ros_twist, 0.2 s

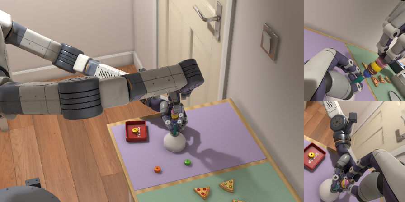R 598 -268 965, -1 -1 -100, 18 98 -1, 9, tips 15 34 124, 24 57 125, 7 58 125, -10 40 66, -22 39 59. L 602 -264 876, -20 -96 -21, -98 20 0, 6, tips 15 -35 125, 25 -55 126, 6 -57 125, -10 -43 56, -22 -42 51. Camera 179 -1392 1973, 23 74 -63, 95 -30 -1

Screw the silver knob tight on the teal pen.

right_twist: {linear: {x: -0.001, y: 0.004, z: 0.001}, angular: {x: 0.01, y: -0.02, z: -1.93}}
right_gripper: {position: 0.000}
right_thumb: {thumb_x: 0.005, thumb_y: 0.034, thumb_z: -0.010}
right_index: {index_x: -0.002, index_y: -0.009, index_z: -0.003}
right_middle: {middle_x: -0.003, middle_y: -0.014, middle_z: -0.006}
right_ring: {ring_x: 0.000, ring_y: 0.000, ring_z: -0.012}
right_little: {little_x: 0.003, little_y: 0.000, little_z: -0.016}
left_twist: {linear: {x: 0.000, y: 0.000, z: 0.000}, angular: {x: 0.00, y: 0.00, z: 0.00}}
left_gripper: {position: 0.000}
left_thumb: {thumb_x: 0.000, thumb_y: 0.000, thumb_z: 0.000}
left_index: {index_x: 0.000, index_y: 0.000, index_z: 0.000}
left_middle: {middle_x: 0.000, middle_y: 0.000, middle_z: 0.000}
left_ring: {ring_x: 0.000, ring_y: 0.000, ring_z: 0.000}
left_little: {little_x: 0.000, little_y: 0.000, little_z: 0.000}
